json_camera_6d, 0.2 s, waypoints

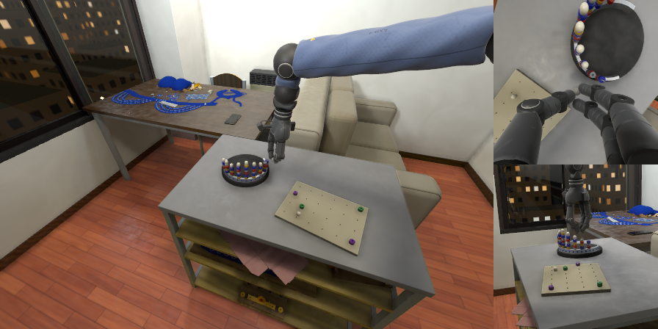R 115 -31 814, -4 75 66, -8 -67 74, 0, tips 0 -12 176, 15 14 179, -15 5 176. Base. Camera 623, 0 -79 -62
{"arm": {"position": [0.115, -0.031, 0.814], "rotation": [-0.996, 0.028, -0.086, -0.083, -0.665, 0.742], "gripper": 0.000, "thumb": [0.000, -0.012, 0.176], "index": [0.015, 0.014, 0.179], "middle": [-0.015, 0.005, 0.176]}, "base": [0.000, 0.000, 0.000]}

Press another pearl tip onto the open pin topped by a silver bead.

{"arm": {"position": [0.094, -0.050, 0.839], "rotation": [-0.997, 0.022, -0.076, -0.071, -0.673, 0.736], "gripper": 0.000, "thumb": [0.000, -0.006, 0.174], "index": [0.015, 0.005, 0.175], "middle": [-0.015, 0.005, 0.176]}, "base": [0.000, 0.000, 0.000]}
